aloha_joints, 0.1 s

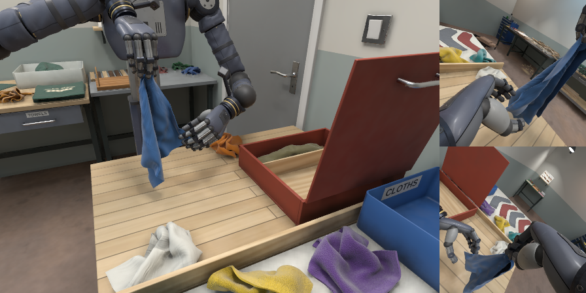R joints 71 38 -64 131 43 -92 64, 483 -73 1160, 16 5 -99, 95 26 17, 0, tips 13 45 122, 22 47 124, 3 54 126, -13 46 122, -28 49 109. L joints 17 23 -27 95 82 -54 14, 487 4 983, -33 -83 -46, -93 37 0, 50, tips 15 -14 124, 21 -79 125, 4 -79 125, -13 -80 122, -28 -82 110. Torso joints 809. Base. Camera 1165 -195 1304, -81 37 -46, 41 91 1
[0.299, 0.394, -0.468, 1.664, 1.426, -0.938, 0.251, 0.52, 0.015, -0.014, 0.124, 0.021, -0.079, 0.125, 0.004, -0.079, 0.125, -0.013, -0.080, 0.122, -0.028, -0.082, 0.110, 1.233, 0.669, -1.116, 2.282, 0.751, -1.601, 1.122, 0.00, 0.013, 0.045, 0.122, 0.022, 0.047, 0.124, 0.003, 0.054, 0.126, -0.013, 0.046, 0.122, -0.028, 0.049, 0.109, 0.809, 0.000, 0.000, 0.000]

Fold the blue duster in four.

[0.301, 0.393, -0.469, 1.662, 1.425, -0.938, 0.251, 0.51, 0.015, -0.017, 0.124, 0.021, -0.077, 0.125, 0.004, -0.077, 0.125, -0.013, -0.078, 0.122, -0.028, -0.080, 0.110, 1.233, 0.669, -1.116, 2.282, 0.752, -1.601, 1.121, 0.00, 0.020, 0.075, 0.106, 0.018, 0.028, 0.114, 0.004, 0.042, 0.120, -0.013, 0.047, 0.122, -0.028, 0.050, 0.109, 0.809, 0.000, 0.000, 0.000]
